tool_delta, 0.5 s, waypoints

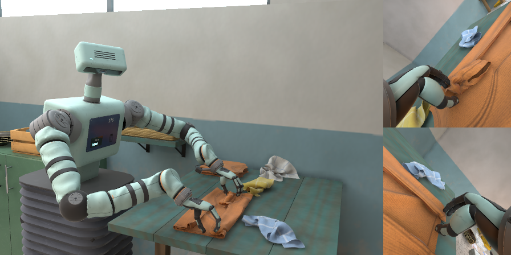R 71 499 1064, 30 94 -14, 86 -33 -38, 31, tips 12 17 104, 18 61 105, 3 61 105. L 179 495 1378, 23 96 -14, -83 27 49, 31, tips 13 -18 104, 18 -61 105, 4 -62 105. Base. Camera 1324, 0 16 99, 100 -3 0

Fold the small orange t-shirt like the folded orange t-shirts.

R495465476531500497501t500500500i500501500m500501500 L523547486470498488499t500501500i500499500m500500499 B500500500
